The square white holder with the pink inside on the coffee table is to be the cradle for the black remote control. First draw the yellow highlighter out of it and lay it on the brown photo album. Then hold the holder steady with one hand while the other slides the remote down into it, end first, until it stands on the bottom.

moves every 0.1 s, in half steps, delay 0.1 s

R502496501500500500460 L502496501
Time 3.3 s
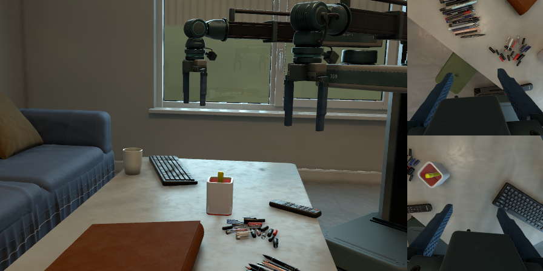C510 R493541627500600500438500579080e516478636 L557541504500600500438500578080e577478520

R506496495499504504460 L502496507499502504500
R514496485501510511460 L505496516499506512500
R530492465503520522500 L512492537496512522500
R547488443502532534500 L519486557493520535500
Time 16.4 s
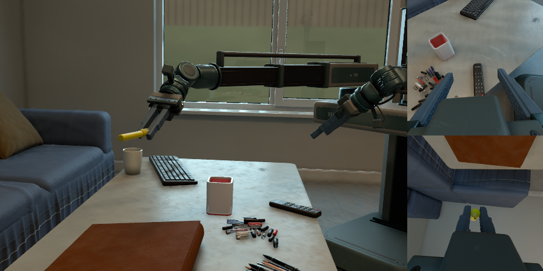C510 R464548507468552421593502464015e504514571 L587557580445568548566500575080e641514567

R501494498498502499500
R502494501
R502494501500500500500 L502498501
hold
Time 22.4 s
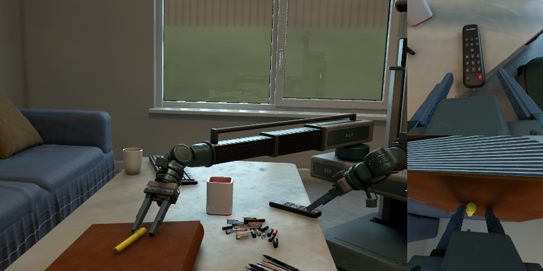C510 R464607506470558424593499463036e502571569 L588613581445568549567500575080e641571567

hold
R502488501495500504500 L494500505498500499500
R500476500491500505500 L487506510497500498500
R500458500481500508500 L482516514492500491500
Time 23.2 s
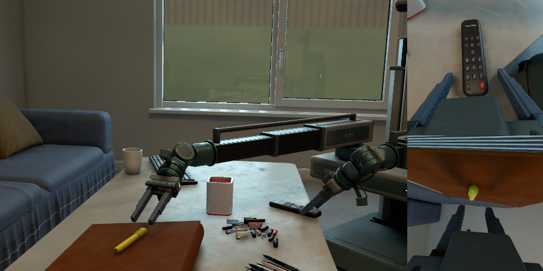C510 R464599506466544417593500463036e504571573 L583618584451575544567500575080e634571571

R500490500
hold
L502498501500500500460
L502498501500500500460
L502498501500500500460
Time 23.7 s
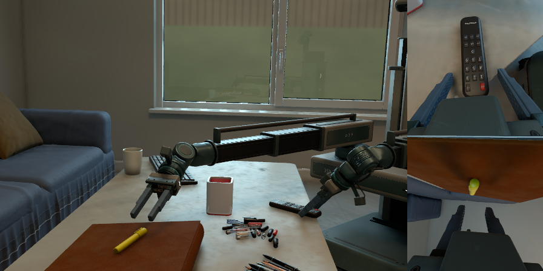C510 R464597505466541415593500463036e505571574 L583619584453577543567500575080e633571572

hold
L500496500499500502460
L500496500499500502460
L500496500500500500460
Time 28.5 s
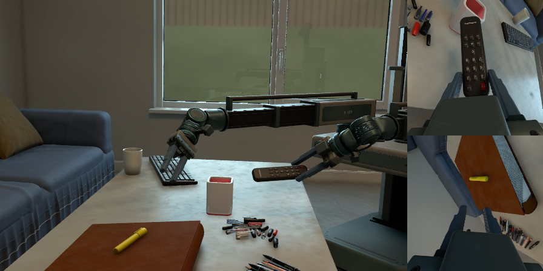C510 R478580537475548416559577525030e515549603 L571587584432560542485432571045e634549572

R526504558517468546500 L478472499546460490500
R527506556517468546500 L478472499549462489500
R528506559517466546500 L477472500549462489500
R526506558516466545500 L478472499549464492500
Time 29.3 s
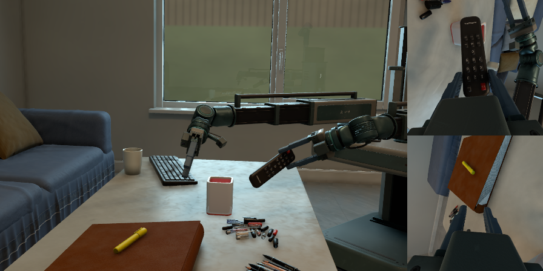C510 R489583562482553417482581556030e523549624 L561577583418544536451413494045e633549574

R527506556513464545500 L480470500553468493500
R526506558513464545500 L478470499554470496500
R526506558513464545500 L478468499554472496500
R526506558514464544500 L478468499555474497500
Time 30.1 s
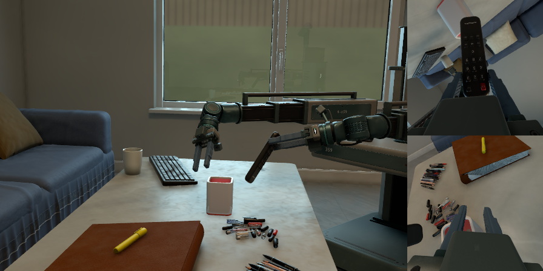C510 R500586586488558420415535539030e531549645 L551565582407525527464456418045e631549578

R524504551511466539500 L481470498553482500500
R520504543510470533500 L484474498544484501500
R516502532506478525500 L490480500532488502500
R510500520503486515500 L496486499522494501500
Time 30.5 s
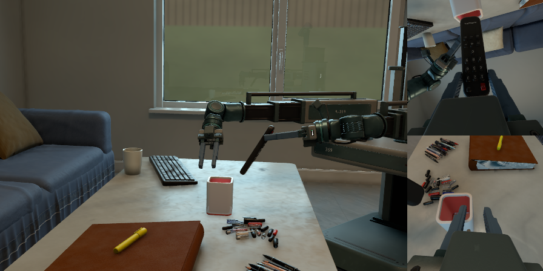C510 R505588597490561421402507517030e535549653 L547560582404517522477491403045e629549581

R504498511
L500494500
R503496500500500500500
hold
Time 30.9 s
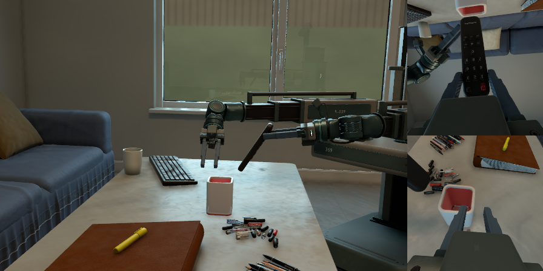C510 R506588600491561422401500511030e535549656 L546558582403514520479500402045e629549581

hold
hold
R500500493503500500500
R501506486506500499500
R501514476510502500500
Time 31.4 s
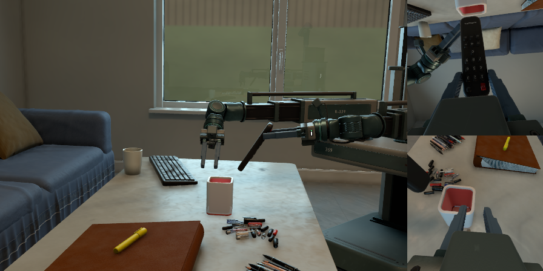C510 R506589599491562422401500511030e535549655 L546558582403514521479500402045e628549581

R502522468516502499500
R502526464520502497500
R500528467520502497500
R500528474520500497500
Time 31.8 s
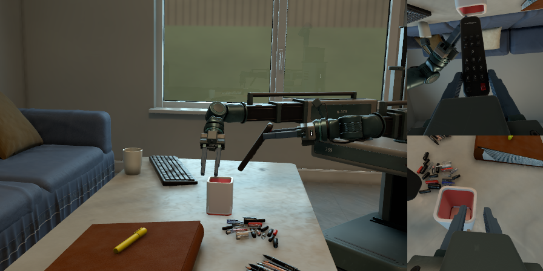C510 R506594592491571430401500512030e535549646 L546558582403514521479500402045e628549581

R500524480520500497500
R500516487514500498500
R502508494510500500500
R501504498
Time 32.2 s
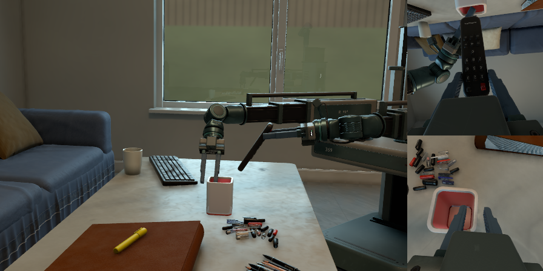C510 R506599589492579439401500513030e533549637 L546558582403514521479500402045e628549581

hold
R502496501
R502496501500500500476
hold
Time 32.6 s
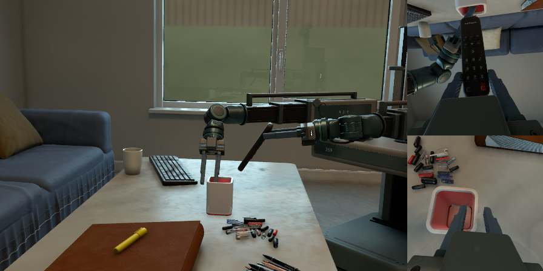C510 R506599589492580440401499513030e533549636 L546558582403514521479500402045e628549581

hold
hold
hold
hold
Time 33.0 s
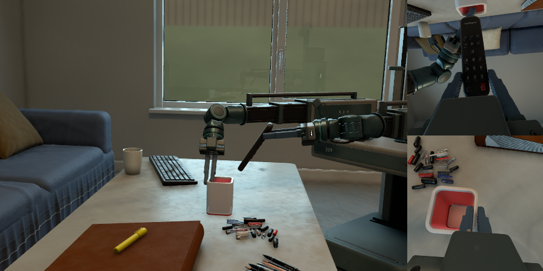C510 R506599588492580440401500513007e533549636 L546558582403514521479500402045e628549581

hold
R502496501500500500497
hold
hold
L494498501
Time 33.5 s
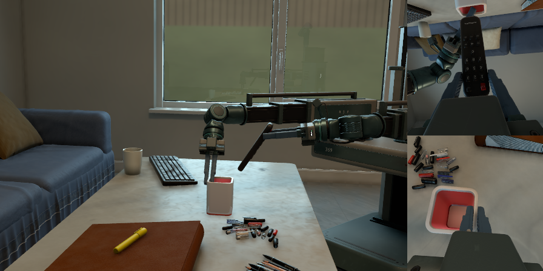C510 R506599589492580440401500513007e533549636 L546558582403514521479500402045e628549581

L485500503
L469502504500500497500
L456506504500498497500
L451508505499498494500
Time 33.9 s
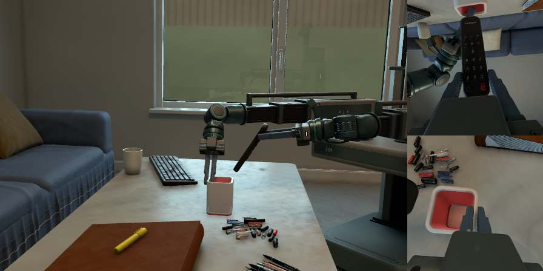C510 R506599589492580440401500513007e533549636 L541559582403516520479500402045e625549581

L451510508499500494500
L455518506497500490500
L460528507497500485500
L464534508496500482500
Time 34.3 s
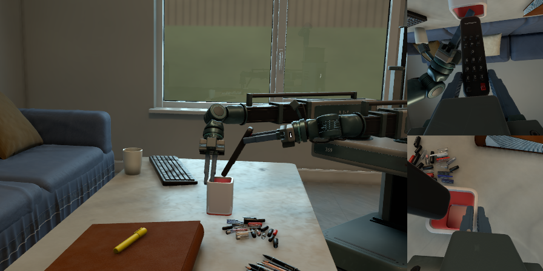C510 R506599589492580440401500513007e533549636 L531563584404522520480500402045e614549581

L465538509496500482500
L470540510496500479500
L474544508494500478500
L478546506496500476500
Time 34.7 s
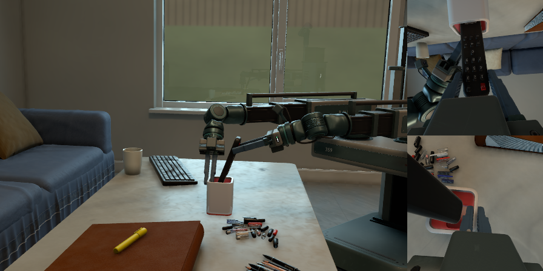C510 R506599589492580440401500513007e533549636 L523572585409536519480500402045e605549583

L482544504496500476500
L488540503496500479500
L492534504496500482500
L496522502497500488500
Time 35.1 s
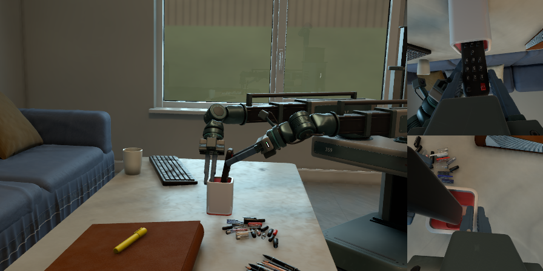C510 R506599589492580440401500513007e533549636 L519582586416551517480500402045e597549584

L499512502499500492500
hold
L502498501498500499500
hold
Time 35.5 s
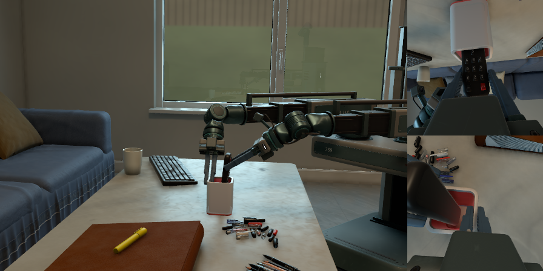C510 R506599589492580440401500513007e533549636 L519585586419556517480500402045e593549584

hold
L501496498
hold
L500498500
L498502499500500497500
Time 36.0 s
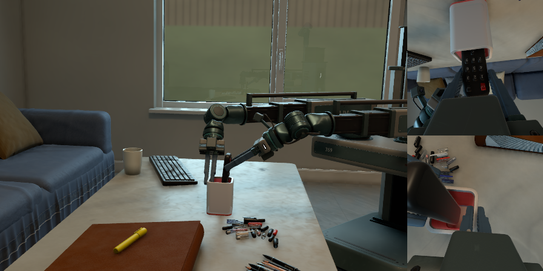C510 R506599589492580440401500513007e533549636 L519585586419556516480500402045e593549584

L496504499499502494500
L497506500499500494500
L498506499499500494500
L500506500499500494500
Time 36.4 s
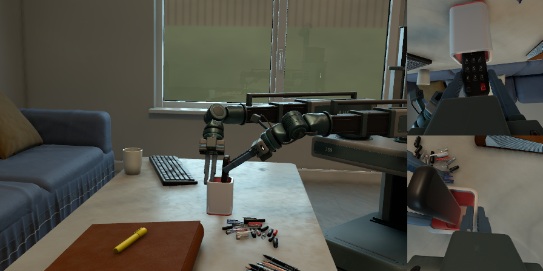C510 R506599589492580440401500513007e533549636 L518586586421559516480500402045e592549584

L500506500499500494500
L502496501500500500500
hold
hold
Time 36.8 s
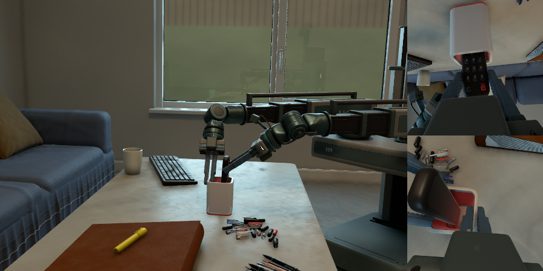C510 R506599588492580440401500513007e533549636 L518587586421559517480500402045e591549584

hold
hold
hold
L503496500500500500517
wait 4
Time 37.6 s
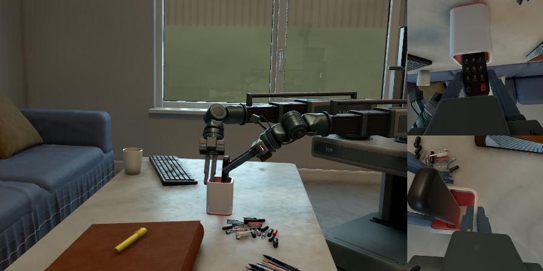C510 R506599589492580440401500513007e533549636 L518587586421559517480501402050e591549584

hold
hold
hold
R502496501500500500511
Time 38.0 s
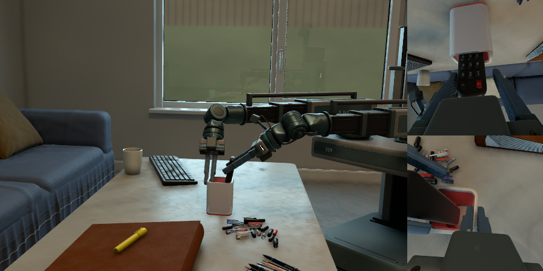C510 R506599589492580440401500513007e533549636 L518587586421559517480501402062e591549584

hold
hold
hold
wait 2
R500492500497500500500 L506496499
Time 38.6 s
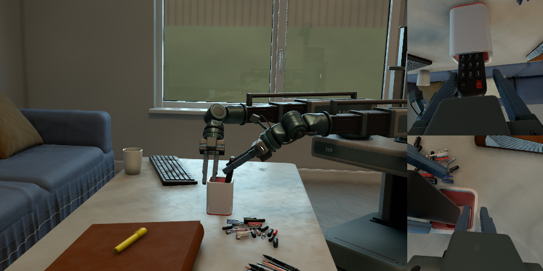C510 R506599589492580440401500513018e533549636 L518587586421559517480501402062e591549584

R502484501492500501500 L514496498
R501468508480500503500 L529496495
R503446520466500504500 L551494489499500502500
R492434537462500506500 L565492487500500503500
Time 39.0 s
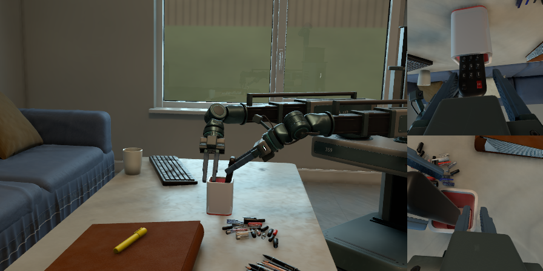C510 R506597589492575434401500513018e534549639 L521587585421559517480501402062e594549583

R472440556468500506500 L571490487500500503500
R453454567475500503500 L567490486501500506500
R448464564482500504500 L558488487501500506500
R455474551488500503500 L546490490
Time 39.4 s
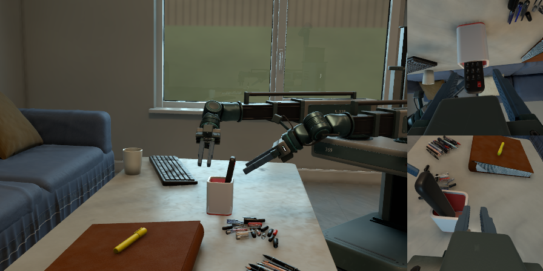C510 R501586600489557419401500513018e531549657 L535585583420557517480500402062e608549582

R472482534492500501500 L532492494500500503500
R485490519 L518494496
R494494508
L503496500
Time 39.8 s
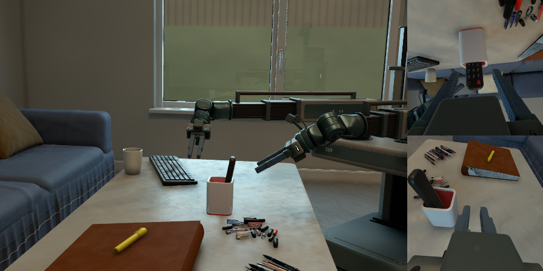C510 R493582608489552415401499513018e525549665 L542584581418555517480500402062e616549581

hold
hold
L502496501500500500500
hold
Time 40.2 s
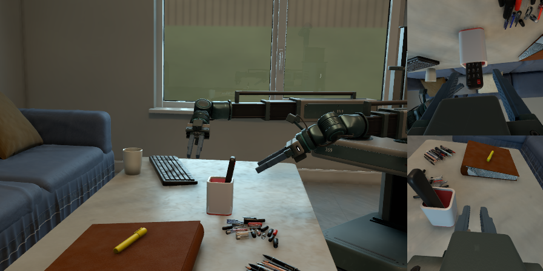C510 R493582608489552415401499513018e524549665 L542584581418555517480500402062e616549581

R503498500
hold
R503496500
hold
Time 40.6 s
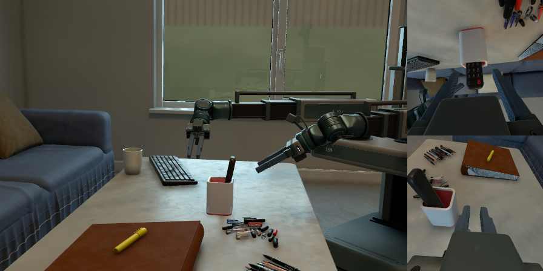C510 R493582608489552415401499513018e525549665 L542584581418555517480500402062e616549581

hold
hold
hold
hold
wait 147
done
